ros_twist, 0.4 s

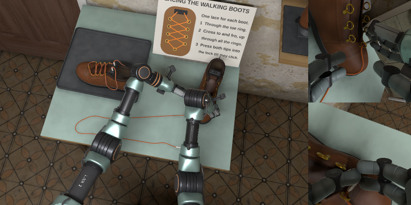R 719 -146 848, 34 -36 -87, -81 -58 -8, 0, tips 0 -7 129, 12 5 130, -12 7 130. L 711 -22 889, 9 -83 -55, -47 -52 72, 36, tips 0 27 146, 12 -26 147, -12 -26 146. Base. Camera 168 -48 2144, 35 11 -93, 32 -95 1

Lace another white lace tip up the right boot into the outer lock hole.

right_twist: {linear: {x: -0.001, y: -0.004, z: 0.005}, angular: {x: -0.04, y: -0.01, z: -0.07}}
right_gripper: {position: 0.000}
right_thumb: {thumb_x: 0.000, thumb_y: 0.000, thumb_z: 0.000}
right_index: {index_x: 0.000, index_y: 0.000, index_z: 0.000}
right_middle: {middle_x: 0.000, middle_y: 0.000, middle_z: 0.000}
left_twist: {linear: {x: -0.001, y: 0.000, z: 0.000}, angular: {x: 0.00, y: 0.00, z: 0.00}}
left_gripper: {position: 0.035}
left_thumb: {thumb_x: 0.000, thumb_y: 0.000, thumb_z: 0.000}
left_index: {index_x: 0.000, index_y: 0.000, index_z: 0.000}
left_middle: {middle_x: 0.000, middle_y: 0.000, middle_z: 0.000}
cmd_vel: {linear: {x: 0.000, y: 0.000}, angular: {z: 0.000}}
